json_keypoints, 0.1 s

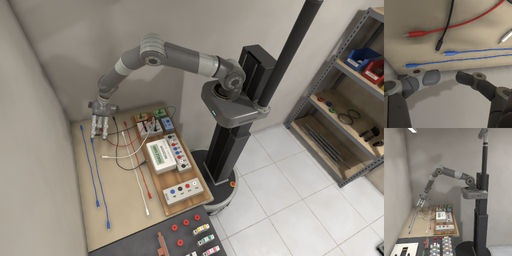R 736 -234 959, 45 15 -88, -1 99 16, 25, tips 0 -25 158, 30 125 157, 0 23 160, -30 124 157. Base. Camera 639 679 1952, -34 -55 -76, -91 40 11
{"arm": {"points": [681.8, -251.3, 1064.9, 736.5, -255.6, 955.9, 735.9, -211.5, 963.0], "thumb": [0.0, -24.8, 158.1], "index": [30.3, 124.8, 156.8], "middle": [0.0, 23.2, 160.1], "ring": [-30.3, 124.4, 157.3]}, "base": [0.0, 0.0, 0.000]}

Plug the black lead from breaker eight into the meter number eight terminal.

{"arm": {"points": [691.8, -255.6, 1026.0, 748.1, -260.2, 917.8, 747.4, -215.6, 924.9], "thumb": [0.0, -25.0, 157.3], "index": [30.3, 124.6, 157.4], "middle": [0.0, 23.2, 160.0], "ring": [-30.3, 124.6, 157.4]}, "base": [-0.1, 0.0, 0.000]}
